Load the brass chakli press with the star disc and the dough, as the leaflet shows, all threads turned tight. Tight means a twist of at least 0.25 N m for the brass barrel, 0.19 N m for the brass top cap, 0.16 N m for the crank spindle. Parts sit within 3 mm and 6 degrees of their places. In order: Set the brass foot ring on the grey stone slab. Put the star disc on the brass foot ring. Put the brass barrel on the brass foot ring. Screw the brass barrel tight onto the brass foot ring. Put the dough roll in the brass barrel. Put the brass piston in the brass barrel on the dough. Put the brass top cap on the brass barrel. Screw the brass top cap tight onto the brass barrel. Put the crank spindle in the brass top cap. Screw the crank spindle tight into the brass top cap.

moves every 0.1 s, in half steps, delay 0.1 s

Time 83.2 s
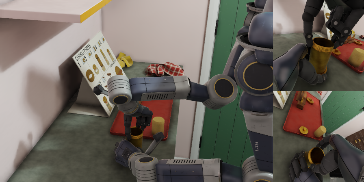C526 R504652479500600500555500584050t516514624i524579625m506579625r490543556l478541551e566605464 L505672480527561574584523450057t515489624i522418625m504416625r487417622l472420609e585638408

Rt500497500i500502500m500502500
Rt500497500i500504500m500504500
Rt500496500i500505500m500506500r500500501l500500501 Lt498489499i499504500r501502499
Rt499496500i500505500r500498504l500500503
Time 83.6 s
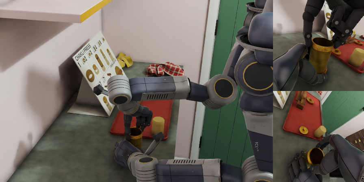C526 R504652479500600500555500584057t516510625i524581625m507581625r490543556l478541551e566605465 L504672480527561574584523451057t516489624i522418625m504416625r487417622l472420609e585638408

Rr500499503l500499503
R502498501500496500500t499499500m499501500r500498506l501498505
R503494500500482500500l501499503e515500486
R503490500500460500500r500500504l500500503e536506474
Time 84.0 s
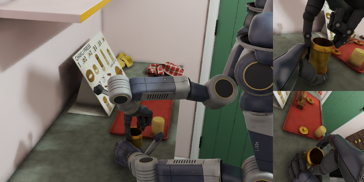C526 R504652480500600500554500584064t515507625i524586625m507586625r490541560l478540555e566605465 L505672480527561575584523451057t515489624i521418625m504416625r488417622l472420609e585638408

R503494500500430500500r500500502l500500502e565526476
R503498502502406501500r500500502
R503498502502396501500r500500502
R503498502500394500500r500500502l501500501
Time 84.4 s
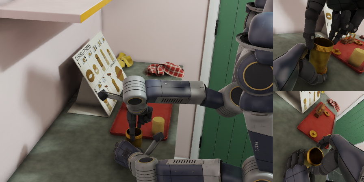C526 R504651479500600500508500600064t515507625i524586625m506586625r490540564l478540558e579612461 L505672480527561575584523451057t515489624i521418625m504416625r488417622l472420609e585638408

R502500501500396500500
R502500501500396500500
R503498500500396500500l500499501
R503498500500396500500
